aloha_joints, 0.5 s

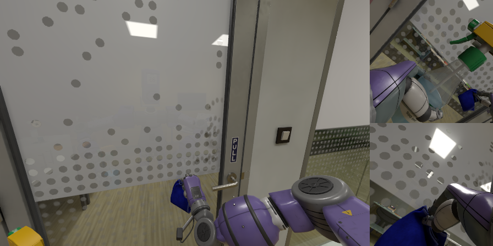R joints 106 37 -121 101 -37 -78 127, 644 -119 268, 90 4 -43, 43 3 90, 0, tips 23 38 124, 22 55 127, 5 45 124, -12 47 122. L joints 5 81 -30 115 67 31 77, 415 235 202, 34 -93 -14, -94 -34 0, 61, tips 15 -11 124, 20 -88 127, 4 -86 125, -13 -88 121. Torso joints 454. Base. Head -12 12. Camera 167 -19 644, 96 -20 -21, -21 -98 0
[0.091, 1.414, -0.519, 2.013, 1.161, 0.538, 1.336, 0.63, 0.015, -0.011, 0.124, 0.020, -0.088, 0.127, 0.004, -0.086, 0.125, -0.013, -0.088, 0.121, 1.847, 0.643, -2.108, 1.764, -0.650, -1.362, 2.224, 0.00, 0.023, 0.038, 0.124, 0.022, 0.055, 0.127, 0.005, 0.045, 0.124, -0.012, 0.047, 0.122, 0.454, 0.000, 0.000, 0.000, -0.209, 0.209]

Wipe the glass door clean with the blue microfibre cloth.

[0.095, 1.410, -0.518, 2.012, 1.160, 0.529, 1.336, 0.48, 0.019, -0.060, 0.108, 0.021, -0.067, 0.126, 0.005, -0.065, 0.120, -0.013, -0.079, 0.121, 1.913, 0.952, -2.103, 1.761, -0.802, -1.105, 2.370, 0.00, 0.022, 0.082, 0.096, 0.018, 0.021, 0.109, 0.005, 0.035, 0.117, -0.012, 0.047, 0.122, 0.454, 0.000, 0.000, 0.000, -0.209, 0.211]
